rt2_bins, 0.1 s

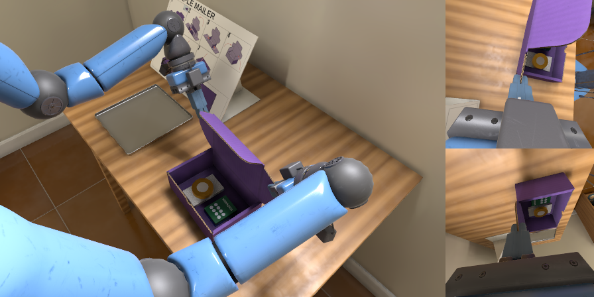R 533 -173 181, 6 57 -82, -99 12 1, 2. L 555 115 182, -3 -57 -82, -100 4 1, 2. Base. Camera 203 -388 774, 41 49 -77, 76 -64 0

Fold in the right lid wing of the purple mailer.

0 122 130 127 128 128 97 255 121 127 128 128 125 159 252 128 128 128
